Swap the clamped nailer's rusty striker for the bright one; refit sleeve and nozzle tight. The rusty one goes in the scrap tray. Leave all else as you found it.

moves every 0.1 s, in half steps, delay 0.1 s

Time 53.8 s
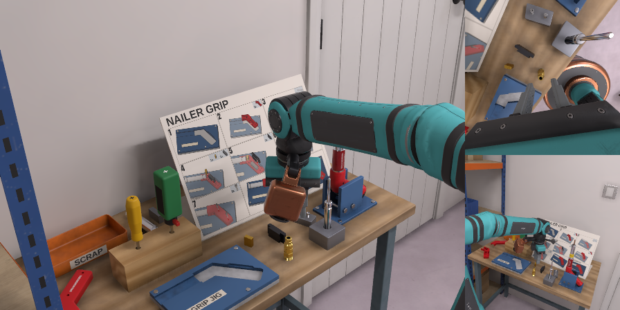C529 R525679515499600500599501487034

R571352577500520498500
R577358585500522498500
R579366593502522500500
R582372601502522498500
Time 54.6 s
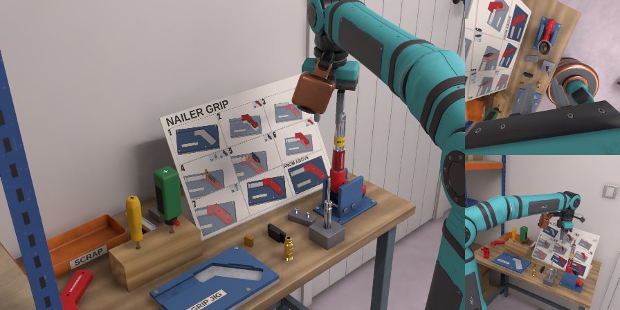C529 R549636545499600500595501468034

R542478560
R525516534
R512540515
R503550503
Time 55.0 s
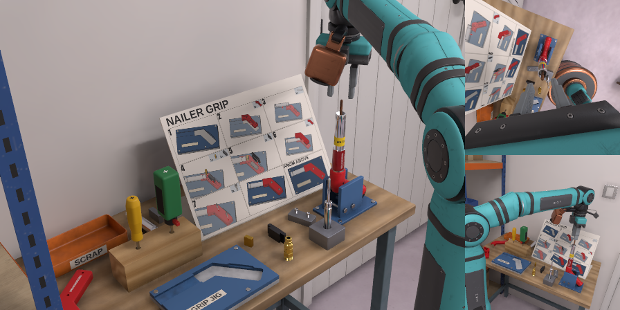C529 R554636553499600500594501466034

R502544499
R501528497
R501514497500500500500
hold
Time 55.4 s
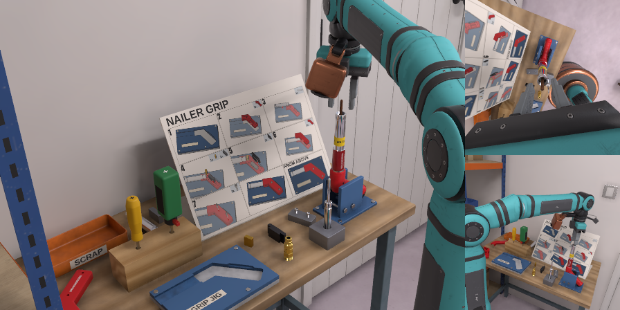C529 R554642553500600500594500466034

hold
hold
hold
R501498497500500500466
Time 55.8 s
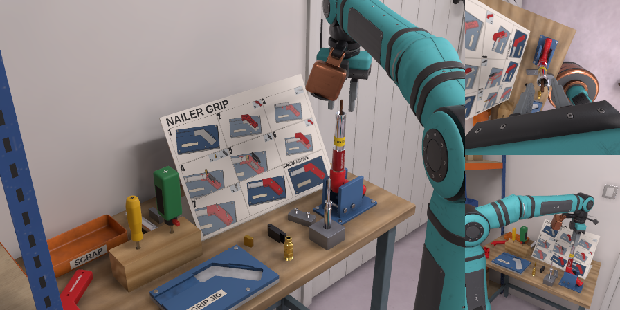C529 R554642553500600500594500466032

hold
hold
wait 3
R499484498
R499460498
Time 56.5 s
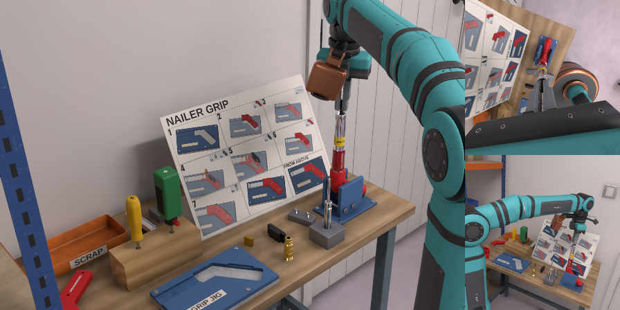C529 R555642553500600500594500466005

R501424497
R501390497
R501368497
R501356497
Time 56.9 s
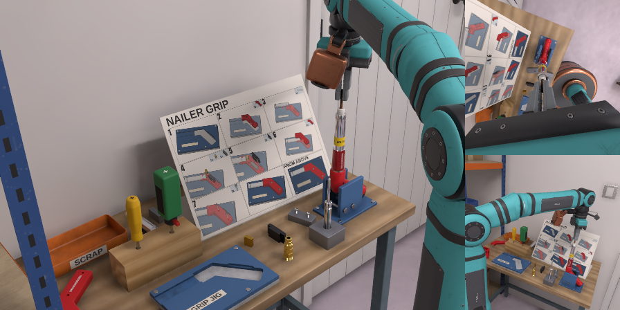C529 R554631553500600500594500466005

R501356496
R501364496
R490390491
R472430481
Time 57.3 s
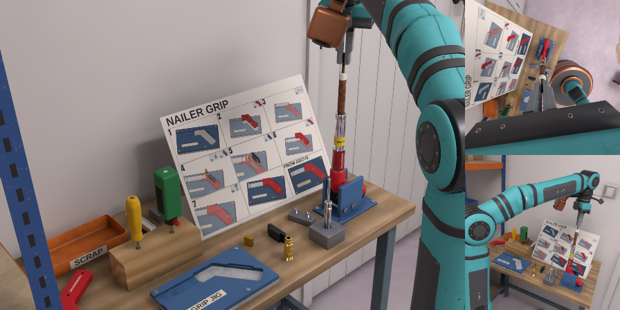C529 R554608553500600500594500466005

R445480465
R415532448
R400578441
R396614442
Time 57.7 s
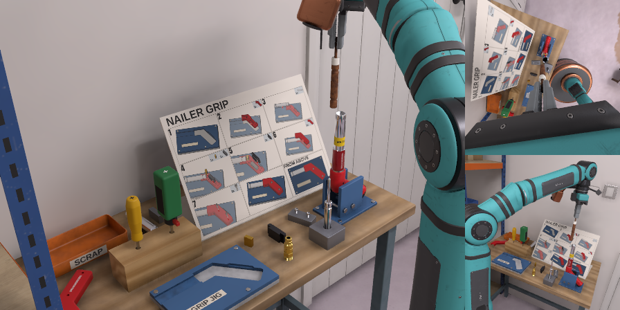C529 R546607548500600500594500466005

R407640449
R421656459
R437668468
R450676474
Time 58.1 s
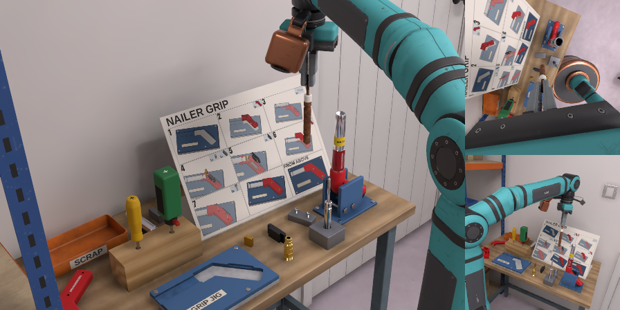C529 R532628541500600500594500466005

R463678481
R476676486
R486658490
R495630491
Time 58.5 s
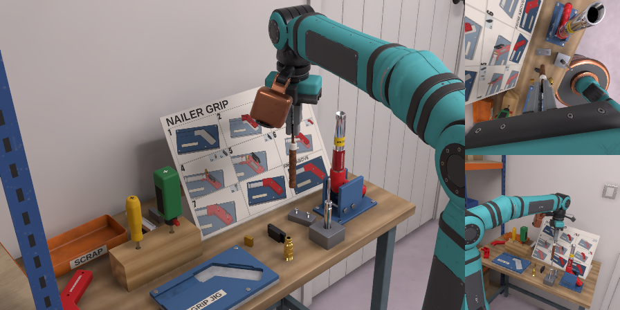C529 R526656539500600500594500466005

R498590494
hold
R501520496
hold
